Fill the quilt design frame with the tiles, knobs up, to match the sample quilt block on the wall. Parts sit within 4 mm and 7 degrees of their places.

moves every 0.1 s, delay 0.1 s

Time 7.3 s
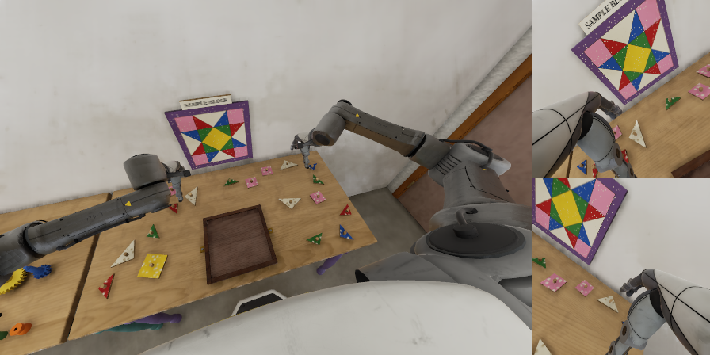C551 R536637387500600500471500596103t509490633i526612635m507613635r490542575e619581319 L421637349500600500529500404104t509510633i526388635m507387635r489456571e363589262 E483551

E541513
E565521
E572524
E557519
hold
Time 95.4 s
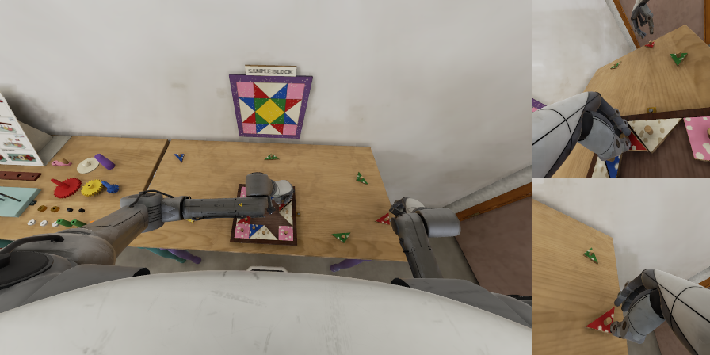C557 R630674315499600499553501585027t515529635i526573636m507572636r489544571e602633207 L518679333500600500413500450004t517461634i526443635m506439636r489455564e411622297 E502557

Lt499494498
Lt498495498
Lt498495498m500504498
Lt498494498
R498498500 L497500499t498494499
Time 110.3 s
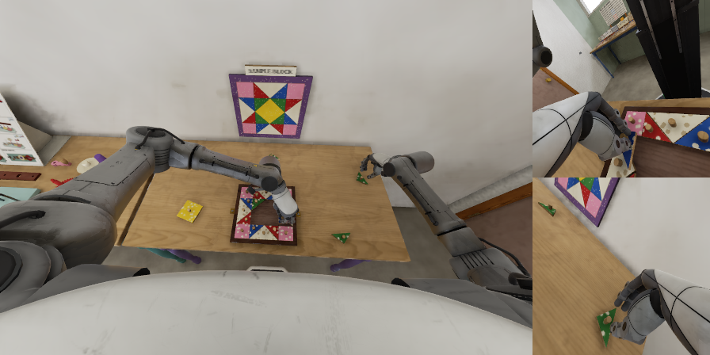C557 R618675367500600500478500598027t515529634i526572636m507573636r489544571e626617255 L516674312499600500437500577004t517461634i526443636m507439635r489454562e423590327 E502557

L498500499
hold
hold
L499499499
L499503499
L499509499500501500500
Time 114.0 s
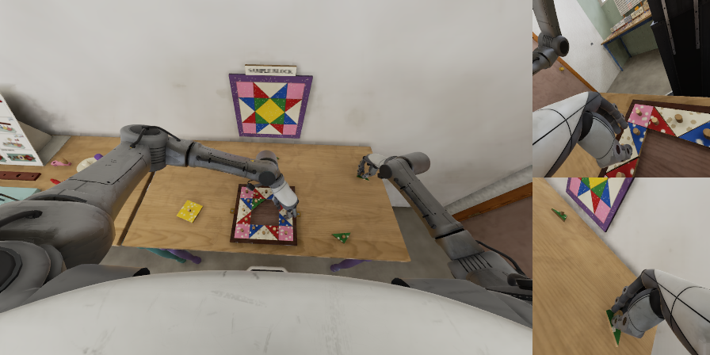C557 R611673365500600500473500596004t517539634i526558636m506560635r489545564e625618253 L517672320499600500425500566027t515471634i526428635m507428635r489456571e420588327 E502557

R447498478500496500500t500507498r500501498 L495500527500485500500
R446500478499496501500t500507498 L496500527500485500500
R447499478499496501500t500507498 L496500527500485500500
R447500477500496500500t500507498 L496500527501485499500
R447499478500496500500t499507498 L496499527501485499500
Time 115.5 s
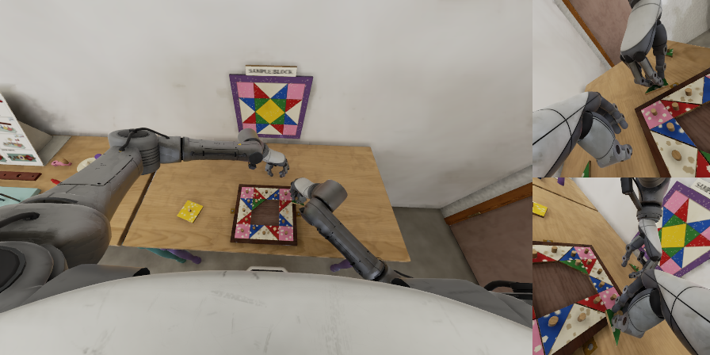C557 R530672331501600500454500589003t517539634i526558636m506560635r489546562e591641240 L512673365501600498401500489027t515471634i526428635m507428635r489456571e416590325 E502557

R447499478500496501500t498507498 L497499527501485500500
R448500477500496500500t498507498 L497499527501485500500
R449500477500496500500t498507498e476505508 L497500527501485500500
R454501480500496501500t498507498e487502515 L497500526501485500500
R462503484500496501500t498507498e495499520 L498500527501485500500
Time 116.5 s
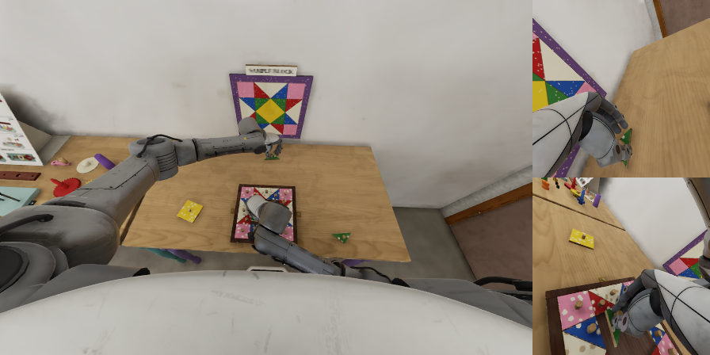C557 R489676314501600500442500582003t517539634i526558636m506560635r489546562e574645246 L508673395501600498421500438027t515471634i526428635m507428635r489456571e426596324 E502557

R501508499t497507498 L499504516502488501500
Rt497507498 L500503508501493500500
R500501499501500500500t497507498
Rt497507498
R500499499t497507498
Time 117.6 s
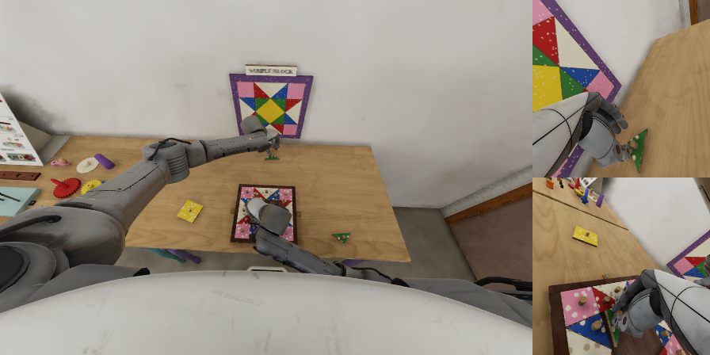C557 R488680314500600500441500581003t517539634i526558636m506560635r489546562e575645246 L508674403501600500433500426027t515471634i526428635m507428635r489456571e432598323 E502557

Rt497507498
Rt497507498 L500499499
R500501498500498500500t497507498 L500503499
R501503497500493500500t497507498 L500510499
R501504497500492500500t497507498 L500515499501500501500t500497500i500502500m500503500
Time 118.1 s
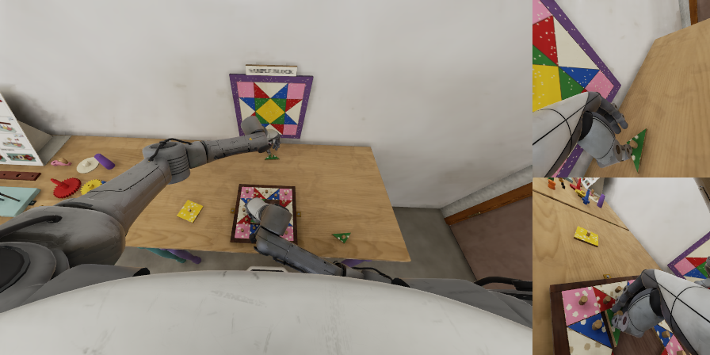C557 R488680314500600500439500579003t517539634i526558636m506560635r489546562e575645246 L508675403501600500433500426027t515471634i526428635m507428635r489456571e432599323 E502557

R501505499t497507498 L500516500t501496500i500504500m500504500
R499505498500499500500t497507498 L500515499m500504500
R496504497t497507498 L499511499t501497500i500504500m500504500
R495502496t499504499i500498500m500499500 L499507499t500497500i500504500m500504500
R497501498t500500499i500499500m500499500 L500504499t500497500i500504500m500504500
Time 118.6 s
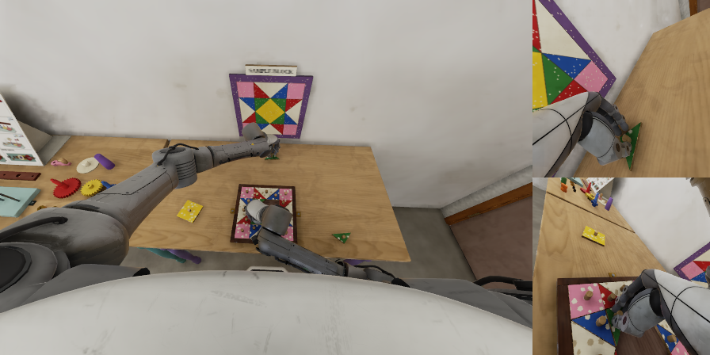C557 R488683313500600500435500576004t517539634i526558636m506560635r489546562e577644247 L508683403500600500433500426018t516466634i526432635m507433635r489456571e437602321 E502557

Rt500499500i500501500m500501500 L501502498t500497500i500504500m500504500
Lt500497500i500504500m500504500
Rt500499500i500502500m500502500 L499499499t500497500i500504500m500504500
Ri500502500 Lt500497500i500504500m500504500
Rt499495500i500506500m500505500 Lt501496500i500505500m500505500
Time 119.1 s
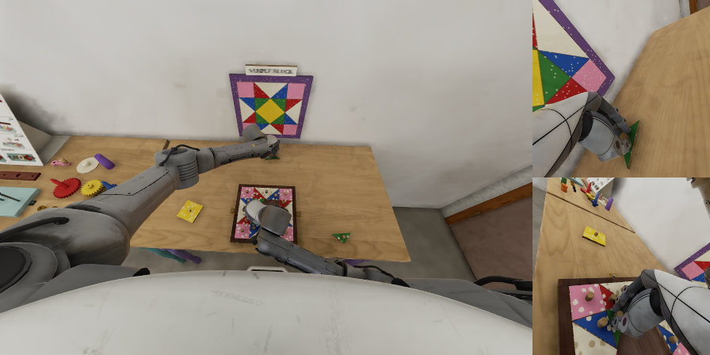C557 R487683313500600500435500576008t516537634i526560636m506562636r489546562e577644247 L508685403500600500433500426008t516462634i526439635m507439635r489456571e438602321 E502557

Rt499493500i500510500m500508500r500498504 Lt500499500i500501500m499500500
R500496499t499492500i500511500m500509500r500498506 L500497498t500495499i499501499m499502499r500500499
R500489499t499496500i500507500r500498507 L500493498t501493497i499502498m500502498r500500497
R504482498500502500500i500504500 L500486497500503500500t501492497i499504498m500504498
R510476497500506500500i500501500r500500503 L500477494500506500500t500493498i499505499r500500497
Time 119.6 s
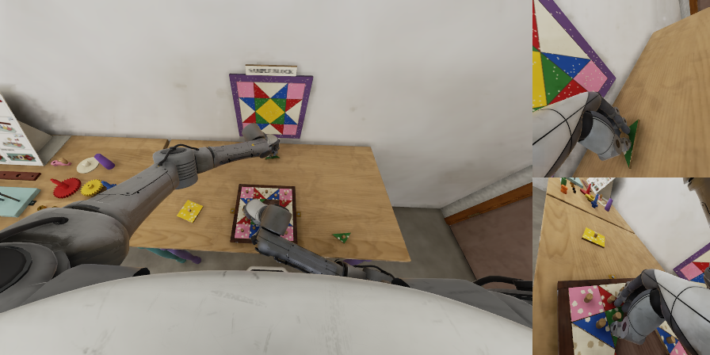C557 R487680313500600500435500576027t515529634i526572636m506572635r489543569e577644247 L508683403500600501432500426005t517461634i526439635m507440635r489456569e437602321 E502557

R521477495500509500500 L500473486500510500500t500494499r500500497e478483509
R533482493500509499500 L501474475499512500500t500494499r500500497
R542490491500509499500 L501481464499513500500t500493498r500500497
R546496490500510499500e529494476 L501490457499514500500
R546500490500510500500 L501497453499515500500t500493498m500503499r500499498
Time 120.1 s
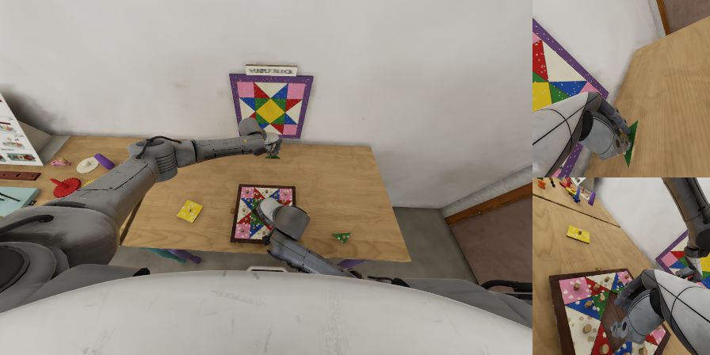C557 R503671310500600500447500585027t515529634i526572636m506572635r489544571e583644240 L508672392500600501419500441004t517461634i526440636m507441635r489456565e424596323 E502557

R545501491500509500500 L502499451499515500500
R545500491500509499500 L502500451499514500500t500493498r500499498
R545500491500509499500 L501500451499514500500t500493498r500499499
R545501491500509499500 L501500451499514500500t500493498e484496496
R545501491500510499500 L501500451499514500500t500493498
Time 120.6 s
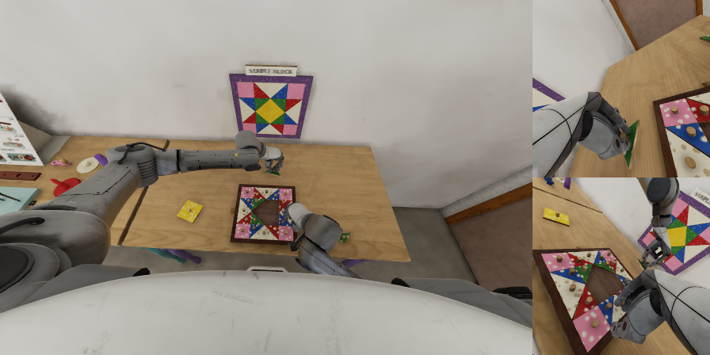C557 R527672306500600500462500593027t515529634i526572636m506572635r489544571e598639225 L509671367500600502407500463004t517461634i526440636m507441635r489455562e412597319 E502557

R544500491500510499500 L502500451498514500500t500493498
R544500491500509499500e524483476 L501500451498515500500t500493498
R544500491501509499500e524481476 L501501453499515500500t500493498
R544500491501509500500 L501503456499514500500t500493498
R544501491500509500500 L501505463499514500500t499493498
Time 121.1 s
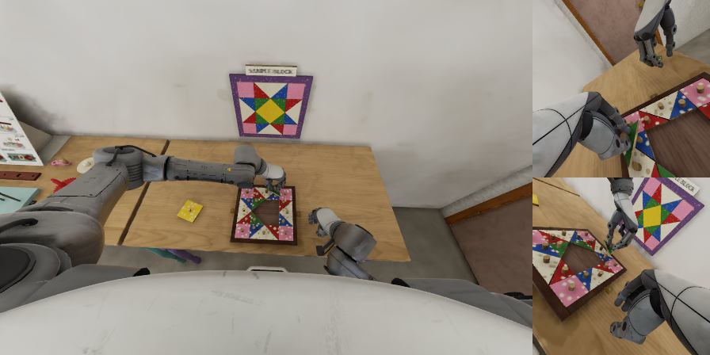C557 R550672301500600500479500598027t515529634i526572636m506572635r489544571e610629210 L509672343500600501401500488004t517461634i526440636m507441635r489454562e404596317 E502557

R545501491500510499500 L501507474499514500500t499493498
R544500491500510499500 L500510484499512500500t499493498
R542500491500509499500 L500514492499507500500t499493498
R535501492500509499500 L500513496t499493498
R525504494501509499500 L499510498500501500500t499493498
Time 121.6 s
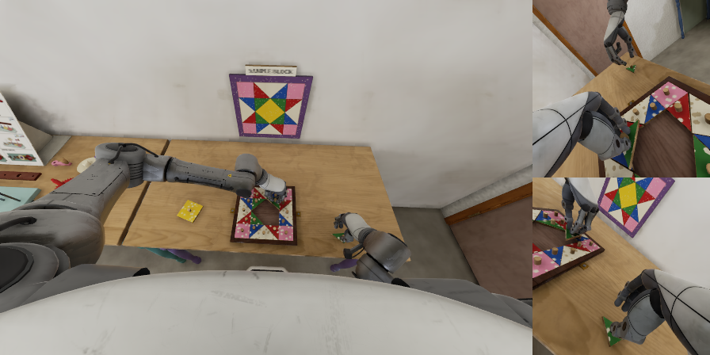C557 R573673297500600500496500600027t515529634i526572636m506572635r489544571e619618197 L510677333500600500400500507004t517461634i526440636m507441635r489454562e405595318 E502557

R514504496501508499500e496499492 L499506499t499493498
R505502498500504499500e498501498 Lt499493498
Re499501501 Lt499493498
Lt499493498
Lt499493498
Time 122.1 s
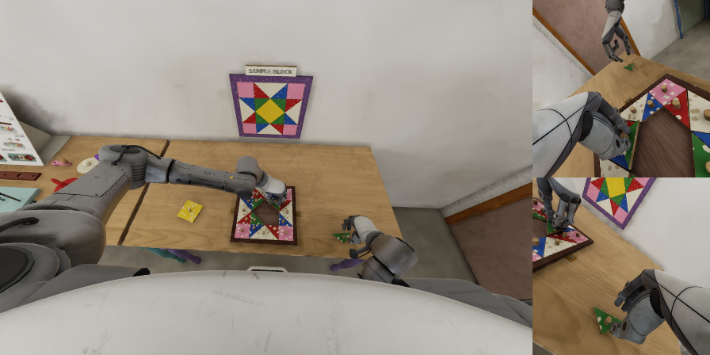C557 R579674296500600500504500600027t515529634i526572636m506572635r489544571e619616193 L510680333500600500400500507004t517461634i526440636m507441635r489454562e406596318 E502557

L499499499t499493498
Lt499493498
L498499500t499493498
Lt499494498
L498499499t499494498
Lt499493498
Lt499493498
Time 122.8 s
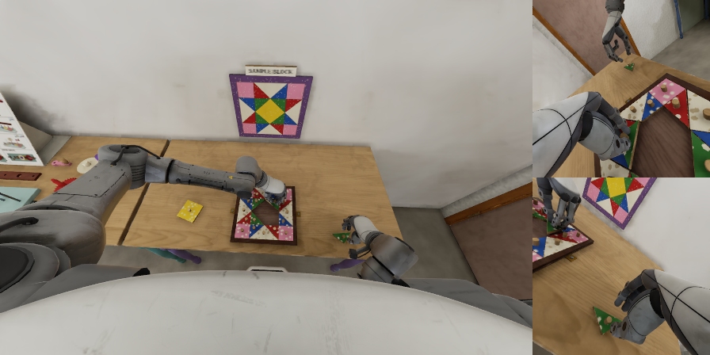C557 R579674296500600500504500600027t515529634i526572636m506572635r489544571e618616193 L509680333500600500400500507004t517461634i526440636m507441635r489454562e406596318 E502557

R499501499 L499500499500501500500t498493498
R499507500 L500502499498503501500t498493498
R499513501t500503500i500497500m500498500 L500503499497505502500t498493498
R499517501t501506500i500494500m500495500 L500504500498505501500t498493498
R499517500i500494500m500495500 L500505500t498493498
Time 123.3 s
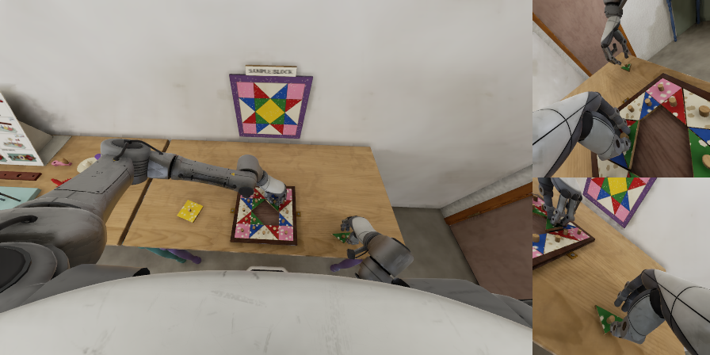C557 R579678297500600500504500600024t515530635i526571636m506571636r489544571e617617193 L509681333498600498401498512004t517461634i526440636m507441635r489454562e408594320 E502557

R499513499t501505500i500494500m500495500 L501504501500500500500t498493498m500502499
R499510499t501505500i500494500m500495500 L502502502t499495499i499503499
R499506499t501505500i500494500m500495500 L501501501t500498500i500501500m500501500
R500503499t501505500i500493500m500494500 L500501500t500501500i500499500m500499500
Rt501505500i500493500m500494500
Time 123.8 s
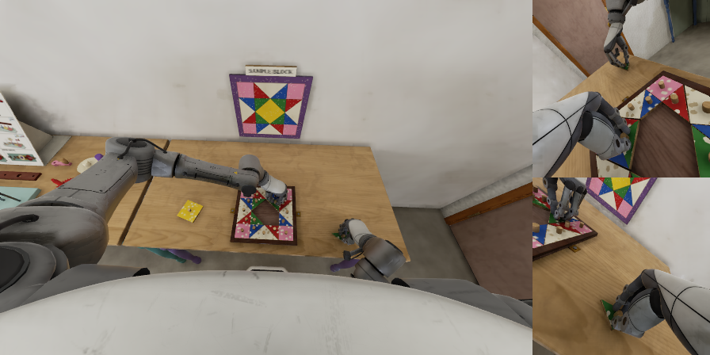C557 R579685297500600500504500600007t517539635i526561636m506563636r489544571e614619193 L510683334498600498401499513006t516462635i526440636m507440635r489454562e411593321 E502557

Rt500502499i499498499m500499499 Li500499500m500499500
R499500499t501506498i499497498m500498498r500500499 Lt500501500i500499500m500499500
Rt501508497r500500497 Lt500503500i500497500m500496500
Rt501508497i499496498m500496498 Lt499506500i500492500m500491500r500501503
R499498500t501508498r500500497 Lt499509500i500490500m500486500r500501505
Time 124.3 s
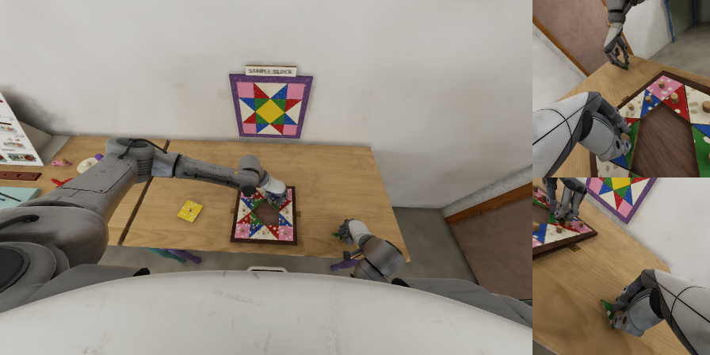C557 R579685297500600500504500600003t517540634i526559636m506561635r489544569e614619193 L510683334498600498401498513011t516464634i526437636m507438635r489454562e411593321 E502557

R499495500t500507498r500500497 L500493499t499506500m500485501r500501506
R499490499501499500500t500507498i499496499r500500497 L499486498500499500500t500502500m500486501r500501505
R497482499501496500500 L493479498500494500500m500493501r500501504
R493475500500492500500t500507498r500501497 L484476498500490500500m500503500
R482474503500491500500e519494519 L470480496501488500500m500506500
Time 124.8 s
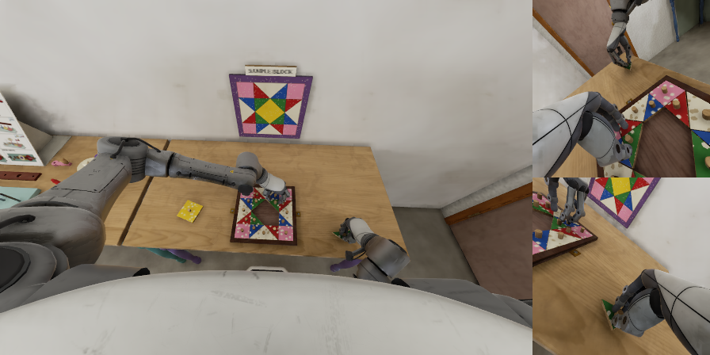C557 R578680297500600501500499600003t517540634i526559636m506561635r489544565e616618193 L508677334498600497400499507030t515471634i526428636m507422635r490457570e407592321 E502557

R471478507500490500500e511504524 L458487495501487500500
R461486509499490500500t500507498r500501499e498515528 L452494495500487499500
R454493510499490500500e489522530 L451498495500487499500
R452498510500491501500e484524531 L452501495500487500500
R453499511500490501500e482524532 L452502494500487500500
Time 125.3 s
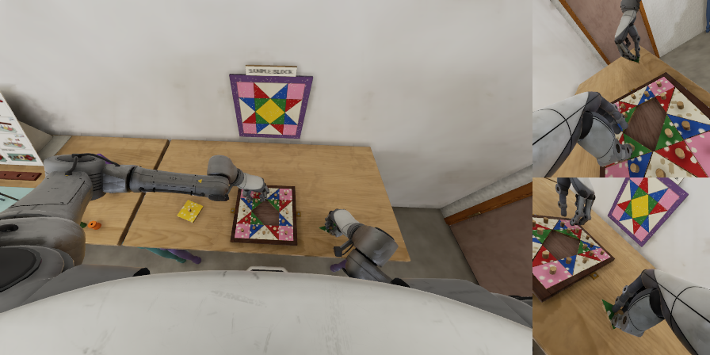C557 R560672301501600500482500598003t517540634i526559636m506561635r489545562e618622205 L487672332500600498401499484027t515470634i526428636m507428635r490457571e386592307 E502557

R453499511500490501500e480523533 L452501494500487500500
R452499510500490500500 L452500494500487500500
R453499510500490500500 L453501495500487501500
R453499511500490501500 L453501495501487501500
R453500511500491501500t500507498 L453501495501487500500
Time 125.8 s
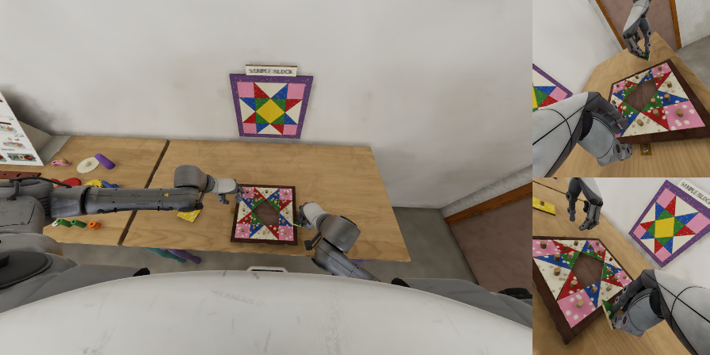C557 R535672307501600500465500594003t517540634i526559636m506561635r489546562e607634221 L462672330500600498408499461027t515470634i526428636m507428635r490457571e367590287 E502557

R454500510500491501500t500507498 L453501494500487500500
R457500509500490501500t500507498 L453501495500487500500
R462502509500490500500t500507498e482507532 L454500495501487500500
R472505506500490500500t500507498 L454500495501487501500
R482509503500491501500t500507498 L455501494501487501500
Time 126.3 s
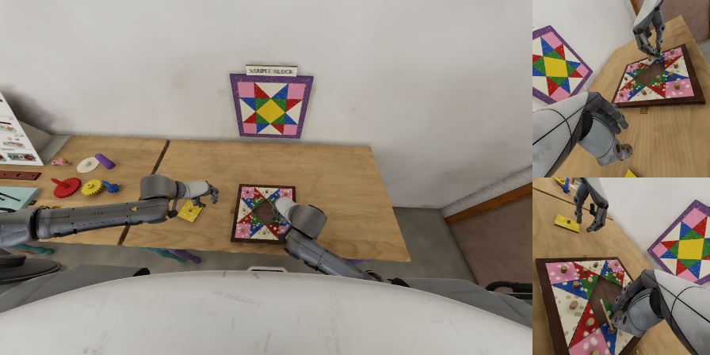C557 R512673313501600500449500586003t517540634i526559636m507561635r489546562e594641238 L437673328501600499420500440027t515470634i526428636m507428635r490457571e356583268 E502557

R492512501500494501500t500507498 L456501494501487500500
R498513500500496501500t500507498 L460501494500487500500
R500511499t500507498 L469503496500487501500
R501508500t500507498 L480505498501489501500
R501504500t500507498 L491503498501493501500
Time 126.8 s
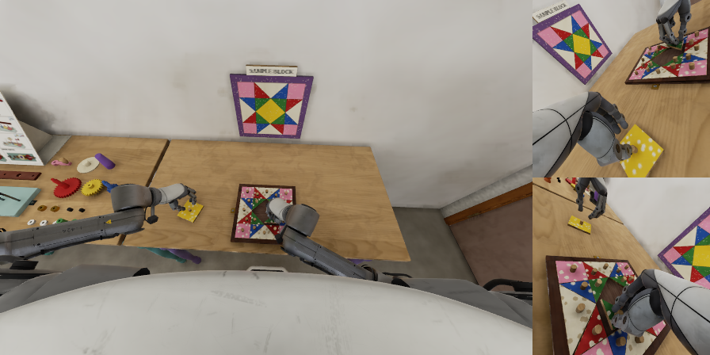C557 R509679314501600500442500581003t517540634i526559636m507561635r489546562e594640242 L417674326501600499436500423027t515470634i526428636m507428635r490457571e350578252 E502557

Rt500507498 L497501499
Rt500507498
Rt500507498 L502499500500500500500
Rt500507498
Rt500507498
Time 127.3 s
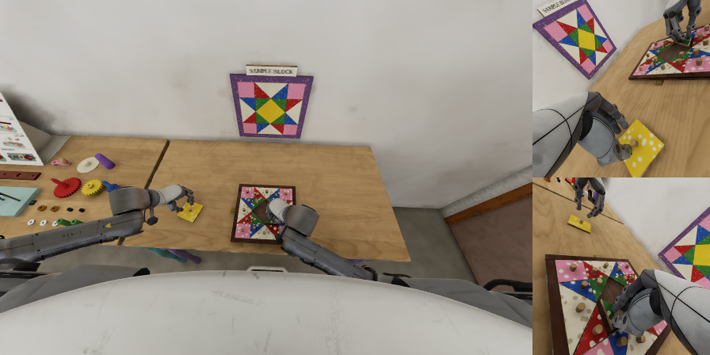C557 R509680314500600500442500581003t517540634i526559636m507561635r489546562e594641242 L415675326500600500439500420027t515470634i526428636m507428635r490457571e350580249 E502557

Rt500507498
Rt500507498
R502500499t500507498 L502499499
R503500499t500507498 L503499499
Rt500507498m500497499
Rt499507498
Rt499507498
Rt499507498
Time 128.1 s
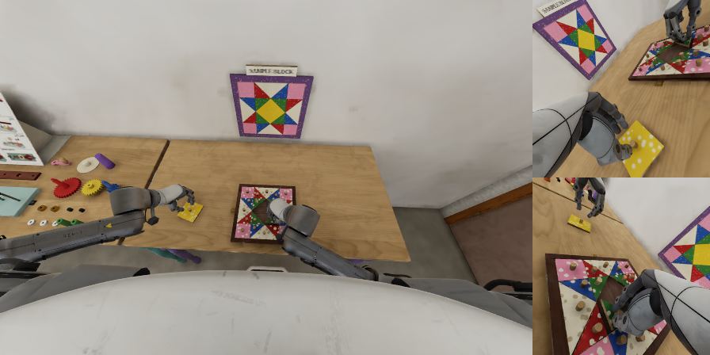C557 R509680314500600500442500581003t517540634i526559636m507561635r489546562e594640242 L416675326500600500439500420027t515470634i526428636m507428635r490457571e350580249 E502557

R501500499t499507498 L501501500
R501502497t499507498 L501508500
R501504496500501500500t499507498 L501514499t500497500i500504500m500502501
R500505497t499507498 L500516499t501495500i500507500m500504500
R501505498t499507498 L500515499t501495500m500505500
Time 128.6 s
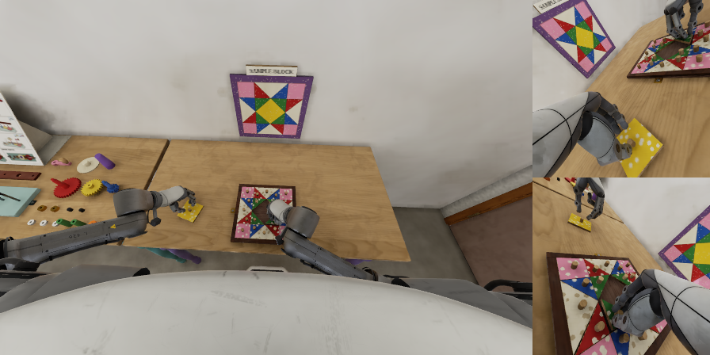C557 R509681313500600500443500582003t517540634i526559636m507561635r489546562e594641240 L416679326501600499439500420024t515469634i526430636m507429636r490457571e351583249 E502557

R503504497t499507498 L501512499t501495500i500507500m500506500
R504502497t500504499i499498499m500498499 L501509499t501495500i500507500m500505500
R503501498t500501500i500499500m500499500 L501505499t501495500i500507500m500505500
R501501499t500499500i500501500m500501500 L501502499t501495500i500507499m500506500
Lt500500499i499502499m500505500
